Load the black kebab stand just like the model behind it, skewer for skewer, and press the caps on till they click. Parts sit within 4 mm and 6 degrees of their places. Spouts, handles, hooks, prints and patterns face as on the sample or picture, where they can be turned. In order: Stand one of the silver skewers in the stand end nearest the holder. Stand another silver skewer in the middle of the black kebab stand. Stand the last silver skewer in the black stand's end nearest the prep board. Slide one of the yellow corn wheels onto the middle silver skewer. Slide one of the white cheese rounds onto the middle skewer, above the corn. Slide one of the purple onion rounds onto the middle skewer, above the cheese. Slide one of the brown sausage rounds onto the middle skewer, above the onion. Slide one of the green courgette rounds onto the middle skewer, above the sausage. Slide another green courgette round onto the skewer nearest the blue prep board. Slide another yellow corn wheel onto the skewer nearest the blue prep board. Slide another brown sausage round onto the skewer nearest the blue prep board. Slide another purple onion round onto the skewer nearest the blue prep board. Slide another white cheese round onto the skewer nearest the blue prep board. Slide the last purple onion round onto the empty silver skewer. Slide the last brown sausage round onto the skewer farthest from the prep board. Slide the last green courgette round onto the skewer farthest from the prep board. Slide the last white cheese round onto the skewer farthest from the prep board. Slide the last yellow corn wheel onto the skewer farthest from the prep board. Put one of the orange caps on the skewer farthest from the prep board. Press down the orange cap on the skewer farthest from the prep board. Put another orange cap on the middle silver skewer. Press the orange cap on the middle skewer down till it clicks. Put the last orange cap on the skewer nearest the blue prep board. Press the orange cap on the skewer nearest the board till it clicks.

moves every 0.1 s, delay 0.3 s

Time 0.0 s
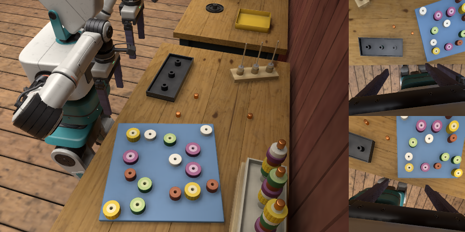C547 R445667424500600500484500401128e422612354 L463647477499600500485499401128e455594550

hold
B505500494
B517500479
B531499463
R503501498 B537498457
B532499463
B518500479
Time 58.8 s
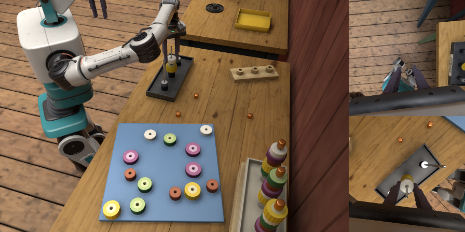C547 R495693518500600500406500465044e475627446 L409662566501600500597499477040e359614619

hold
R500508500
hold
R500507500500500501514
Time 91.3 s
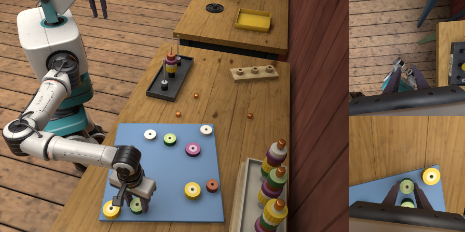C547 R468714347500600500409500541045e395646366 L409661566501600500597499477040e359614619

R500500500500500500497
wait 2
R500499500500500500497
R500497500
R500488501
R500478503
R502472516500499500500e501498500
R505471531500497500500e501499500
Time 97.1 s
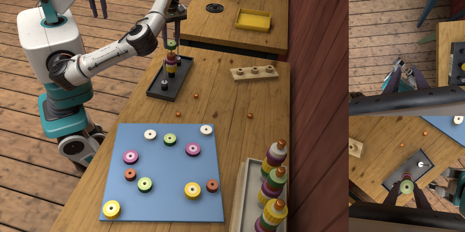C547 R496673518501600500406501465044e472622448 L409661566501600500597499477040e359614619

R500509500
hold
hold
hold
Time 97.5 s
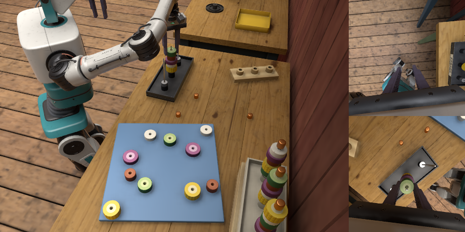C547 R495682518501600500406501465044e474626447 L409661566501600500597499477040e359614619

R501502500499500501513
R501500500499500501517
R500500499500500500500
hold
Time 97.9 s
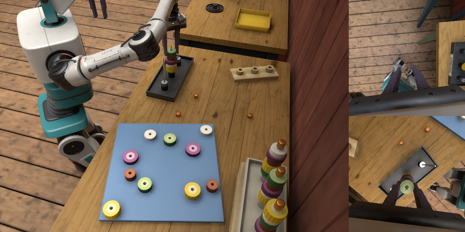C547 R495682518500600500406501465043e474626447 L409662566501600500597499477040e359614619

R500499500
R500497501
R500488500
R500477498
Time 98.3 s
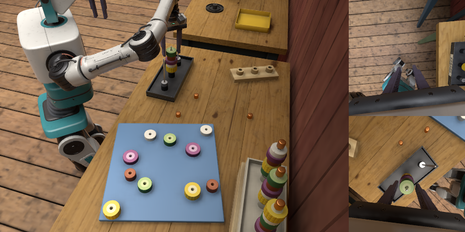C547 R495682518500600500406500465061e474626447 L409661566501600500597499477040e359614619

R498469487
R496467474
R494479459e495490463
R493493449
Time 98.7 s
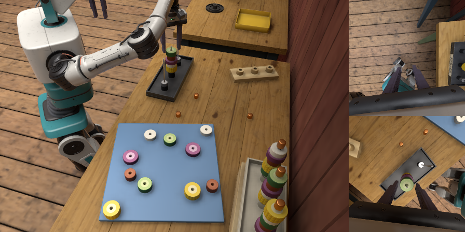C547 R495675517500600500406500465061e473624447 L409661566501600500597499477040e359614619

R492500445
R492502445
R492506445
R492512446
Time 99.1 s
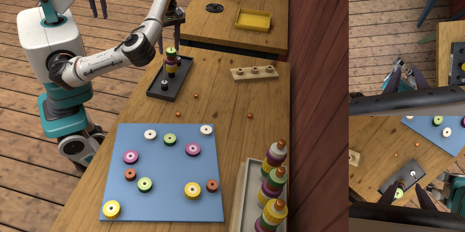C547 R493668498501600501406501465061e471620432 L409661566501600500597499477040e359614619

R492519448
R493524450
R493528452e478522459
R493530454
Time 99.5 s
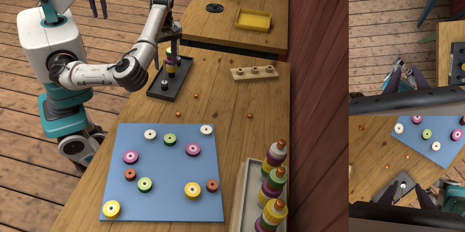C547 R489671475501600501406501465061e466626409 L409661566501600500597499477040e359614619

R493529454
R494528452
R493524451
R492520449
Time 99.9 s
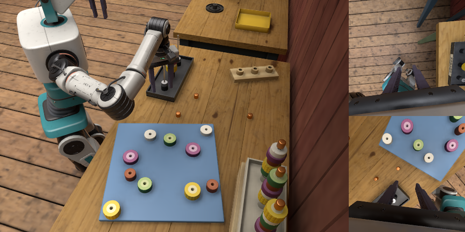C547 R486684454501600501406501465061e456637391 L409661566501600500597499477040e359614619

R492514447
R493509446
R493505446
R492503445
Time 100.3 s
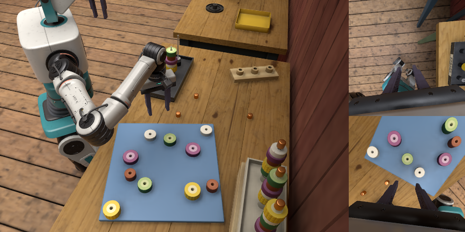C547 R482694432500600501406500465061e441649377 L409662566501600500597499477040e359614619

R492502445
R492503445e469509493
R493503445e470501494
R492502445e468491494
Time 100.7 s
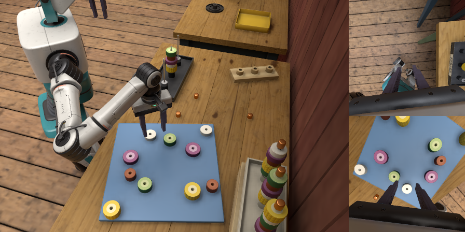C547 R479696408500600501406501465061e424659369 L409662566501600500597499477040e359614619

R492503445e469485495
R493504447e474483497
R495508455e480482498
R496513466e484482500
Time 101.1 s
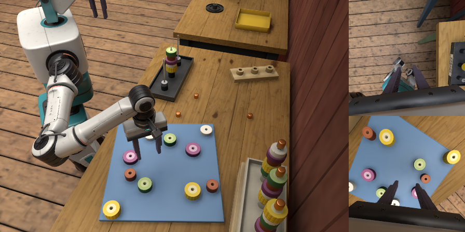C547 R475697384500600501406500465061e410660366 L409662566501600500597499477040e359614619

R498514481e489487500 Le500499500
R500511493e495493500
R500507499e497497500
R501504500 Le501503500
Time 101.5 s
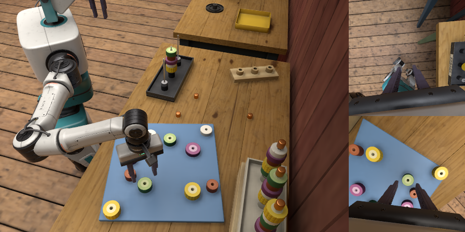C547 R473701367500600501406500465061e400652366 L409661566501600500597499477040e359613619

Re501501500
hold
hold
hold
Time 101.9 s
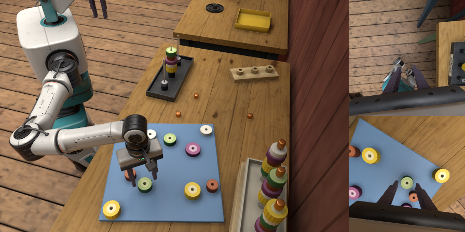C547 R473704365500600500406500465061e399651366 L409662566501600500597499477040e359613619

R499509500
R499518500
R500521500
R500518500
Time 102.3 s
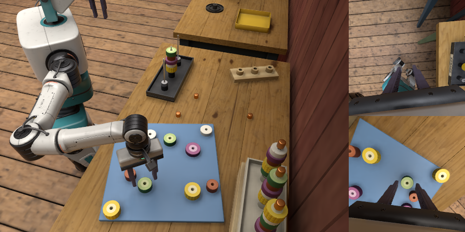C547 R473704365500600500406500465061e399650366 L409662566501600500597499477040e359613619

R500511500
hold
hold
R500499500500500500497
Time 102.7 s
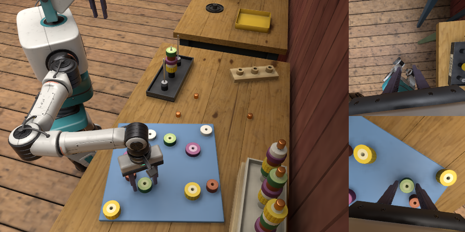C547 R472713365500600500406500465061e398651366 L409662566501600500597499477040e359613619

hold
R500500500
hold
R500501500500500500497
hold
R500500500500500500497
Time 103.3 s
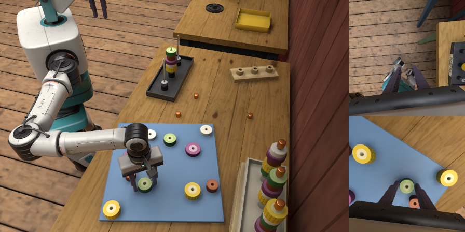C547 R472713365500600500406500465058e398651366 L409661566501600500597499477040e359613619

hold
R500500500500500500497
hold
R500500500500500500497
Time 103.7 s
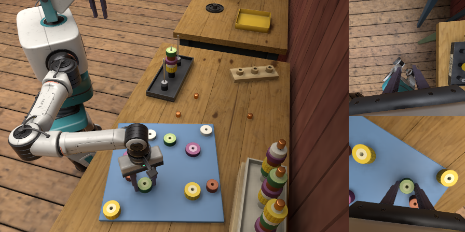C547 R472713365500600500406500465052e398651366 L409661566501600500597499477040e359613619

hold
hold
R500500500500500500497
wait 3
R500499500
